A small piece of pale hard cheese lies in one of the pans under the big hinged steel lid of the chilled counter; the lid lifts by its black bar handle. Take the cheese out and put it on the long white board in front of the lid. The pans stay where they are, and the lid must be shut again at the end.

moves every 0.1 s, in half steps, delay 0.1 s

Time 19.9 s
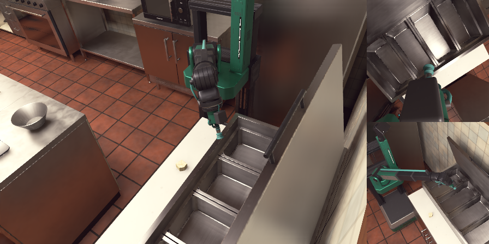C544 R517662401519586453418487444040e508634448

R551408444498490488500
R548408443496490489500
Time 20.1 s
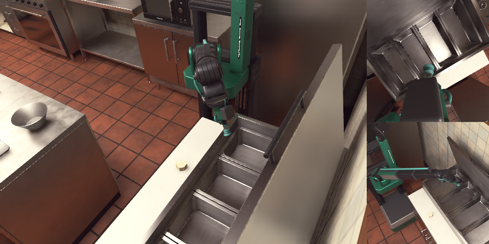C544 R523653395524585453420490441040e511626442

R546410444497490490500
R550406442499488489500
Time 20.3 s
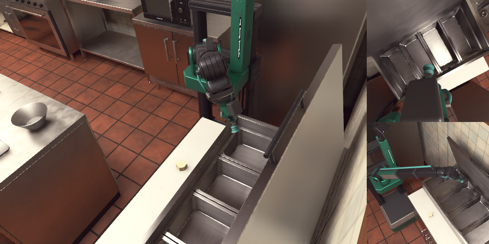C544 R527643390529583453422492439040e513618436

R548410443499488489500
R549408445499490489500
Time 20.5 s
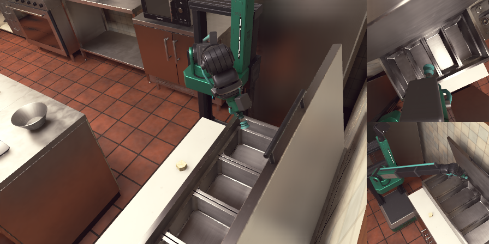C544 R533634384534582454424495435040e516609429

R552406445497490490500
R553410447498490492500
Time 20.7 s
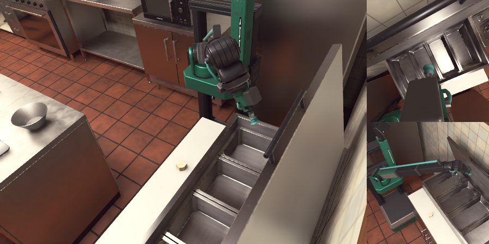C544 R538624378538581455426497433040e518601423

R552418454498492497500
R556430457497494499500
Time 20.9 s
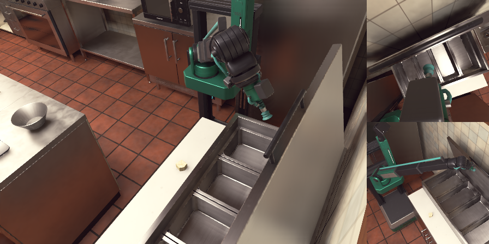C544 R543616373542579456429498430040e521593417

R555458460497494502500
R549488461
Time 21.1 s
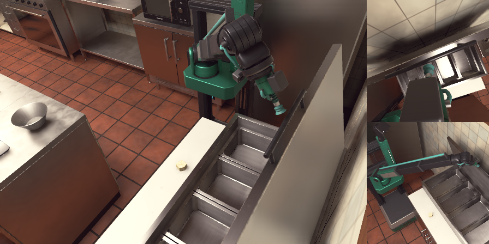C544 R549609369542579456430497429040e526585412

R539516464
R525534475
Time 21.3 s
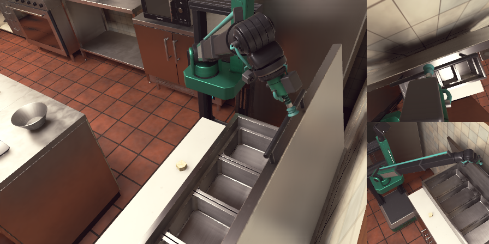C544 R554608365542579456431497428040e531583408

R514538485
R505530493
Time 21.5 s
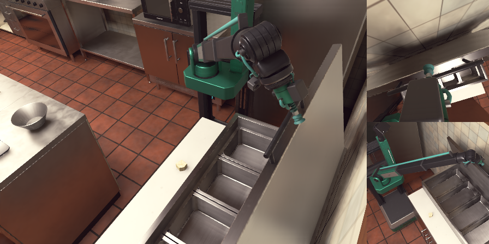C544 R556612362542579456431497428040e534586405

hold
hold
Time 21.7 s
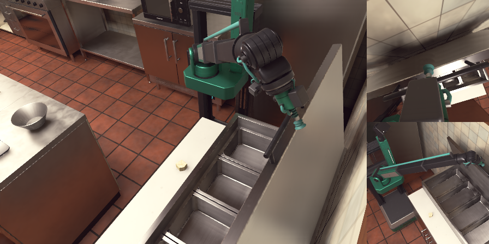C544 R557615362542579456431497428040e534589405

hold
R488508507499502498500
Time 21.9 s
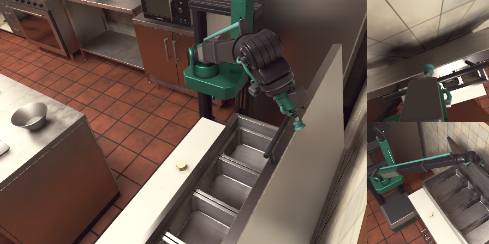C544 R557615362542579456431496428040e534590404

R477516515
R460520527501502497500
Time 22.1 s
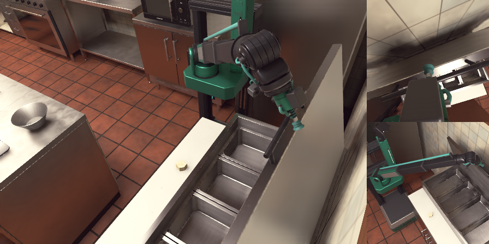C544 R555616362542579455430497428040e534590405

R449520536500504496500
R431528548501506493500
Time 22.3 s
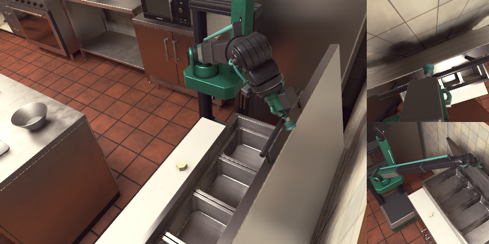C544 R552618365543578455430497429040e530592408

R417538556500508491500
R411546562499508489500
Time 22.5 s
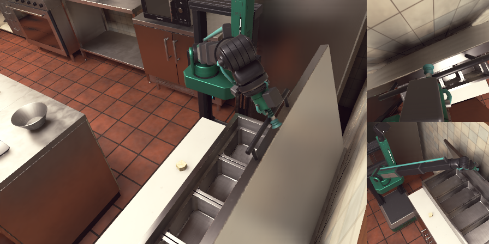C544 R544621370544577454428499431040e524595412

R411552562499508489500
R413556561500508488500
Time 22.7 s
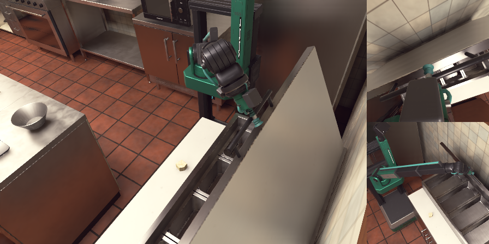C544 R535626377545575452426502433040e515601419

R417560556500508488500
R420566554500508488500
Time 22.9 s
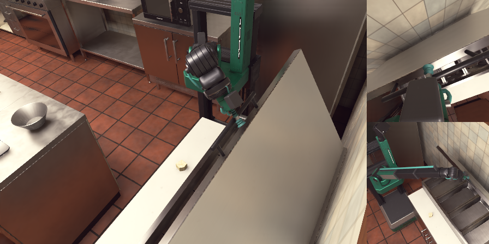C544 R526632383547573451424505435040e507607426

R420572554501510490500
R422576553501510490500
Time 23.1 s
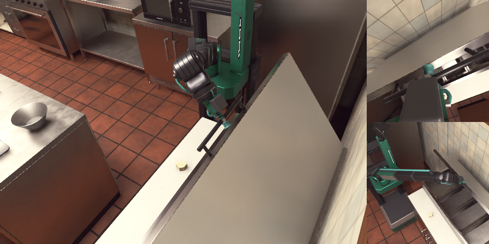C544 R518639388549571450423508437040e499614433

R429578549500510488500
R432582546502510487500
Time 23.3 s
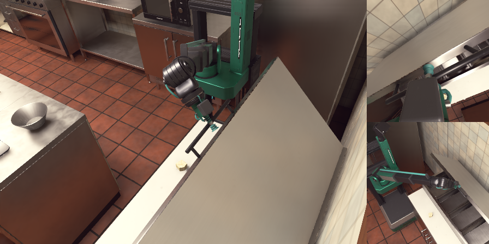C544 R510647394549570448421511440040e491622439

R433586545502510487500
R437590543502510487500
